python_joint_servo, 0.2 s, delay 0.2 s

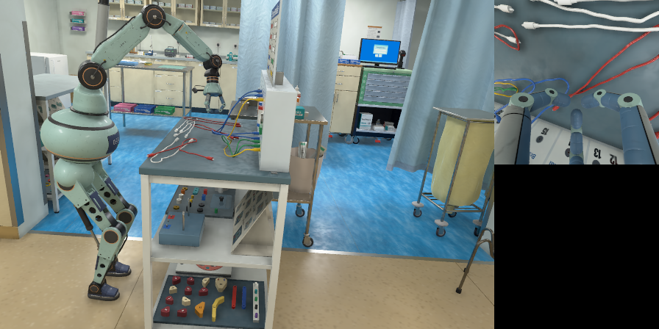R joints -23 32 90 -27 56 -25, 509 128 954, 7 -32 -94, 46 85 -25, 18, tips 0 -19 132, 14 8 132, -14 8 132. Torso joints 274. Base. Camera 658 -1708 1336, 2 94 -33, 100 0 7
arm.servo_j([-0.393, 0.562, 1.577, -0.465, 0.985, -0.432])
arm.gripper.move(0.018)
arm.move_thumb(0.000, -0.019, 0.132)
arm.move_index(0.014, 0.008, 0.132)
arm.move_middle(-0.014, 0.008, 0.132)
torso.move(0.274)
base.move(0.000, 0.000, 0.000)

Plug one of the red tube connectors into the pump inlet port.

arm.servo_j([-0.391, 0.582, 1.598, -0.665, 0.912, -0.757])
arm.gripper.move(0.020)
arm.move_thumb(0.000, -0.018, 0.133)
arm.move_index(0.015, 0.009, 0.132)
arm.move_middle(-0.015, 0.009, 0.133)
